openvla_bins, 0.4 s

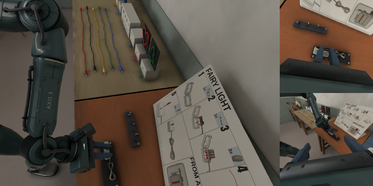R -291 277 150, 37 -44 82, 93 22 -30, 110. L -108 191 505, 58 32 75, 26 80 -54, 19. Base. Camera 1390, 12 -60 -79

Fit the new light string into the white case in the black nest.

128 128 128 128 128 128 255 128 130 131 128 128 128 0 128 128 128
